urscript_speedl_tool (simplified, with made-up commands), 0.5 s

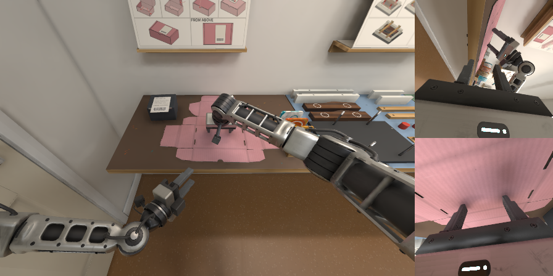R 52 463 480, 1 90 45, -100 0 2, 80. L -57 449 247, 52 18 83, 0 -98 21, 44. Base. Head 0 47. Camera 481, 0 73 68, 100 0 0

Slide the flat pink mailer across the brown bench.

right: speedl(in_tool([0.147, 0.040, -0.070, 0.00, 0.00, 0.01]), a=5)
right: rq_move(69)
left: speedl(in_tool([-0.056, -0.051, 0.069, -0.30, 0.00, 0.18]), a=5)
left: rq_move(161)
set_base([0.000, 0.000, 0.000])
set_head([0.00, 0.00])
